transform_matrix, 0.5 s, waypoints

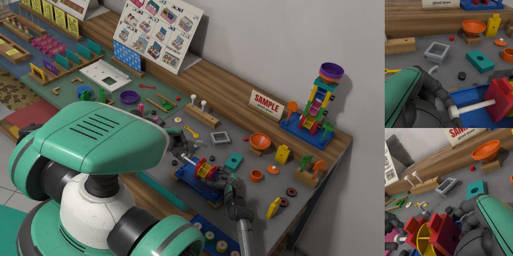R 527 -20 51, -1 93 -36, 100 1 -1, 35, tips 15 13 125, 15 82 125, 6 44 67, -10 42 60, -22 41 55. L 529 112 57, 0 -63 -77, -100 1 0, 9, tips 16 -29 124, 16 -61 126, 6 -45 62, -10 -43 56, -22 -42 51. Base. Camera -262 -451 1079, 61 41 -67, 63 -77 10
right matrix: 0.006 1.000 -0.010 0.527 0.360 0.007 0.933 -0.020 0.933 -0.010 -0.360 0.051; gripper: 0.035; thumb: 0.015 0.013 0.125; index: 0.015 0.082 0.125; middle: 0.006 0.044 0.067; ring: -0.010 0.042 0.060; little: -0.022 0.041 0.055
left matrix: -0.006 -1.000 -0.002 0.529 -0.774 0.006 -0.633 0.112 0.633 -0.002 -0.774 0.057; gripper: 0.009; thumb: 0.016 -0.029 0.124; index: 0.016 -0.061 0.126; middle: 0.006 -0.045 0.062; ring: -0.010 -0.043 0.056; little: -0.022 -0.042 0.051
base: 0.000 0.000 0.000

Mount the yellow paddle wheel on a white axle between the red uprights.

right matrix: 0.007 1.000 -0.010 0.527 0.359 0.007 0.933 -0.020 0.933 -0.010 -0.359 0.051; gripper: 0.020; thumb: 0.016 0.018 0.124; index: 0.016 0.078 0.125; ring: -0.010 0.042 0.059; little: -0.021 0.040 0.055
left matrix: -0.006 -1.000 -0.001 0.529 -0.768 0.006 -0.640 0.102 0.640 -0.003 -0.768 0.056; gripper: 0.000; thumb: 0.017 -0.040 0.121; index: 0.017 -0.051 0.123; middle: 0.006 -0.045 0.063; ring: -0.011 -0.043 0.056
